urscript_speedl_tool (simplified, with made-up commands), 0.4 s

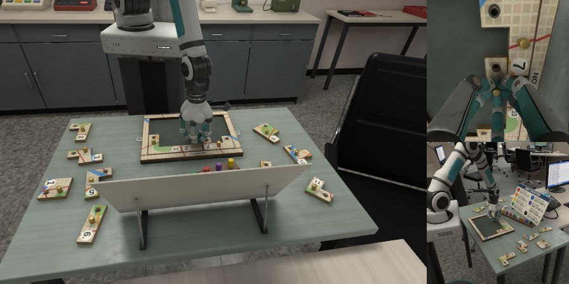R -37 534 702, 0 100 0, -72 0 -70, 11, tips 0 -13 147, 11 -4 147, 7 10 147, -9 12 147, -15 -5 147. Base. Camera 568, 2 62 79, 100 -4 0

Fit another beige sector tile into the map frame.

speedl(in_tool([-0.001, 0.001, -0.040, 0.00, 0.00, 0.00]), a=5)
rq_move(203)
set_thumb([0.000, -0.031, 0.001])
set_index([0.026, -0.008, 0.001])
set_middle([0.016, 0.022, -0.001])
set_ring([-0.014, 0.020, 0.001])
set_little([-0.031, -0.009, -0.001])
set_base([0.000, 0.000, 0.000])
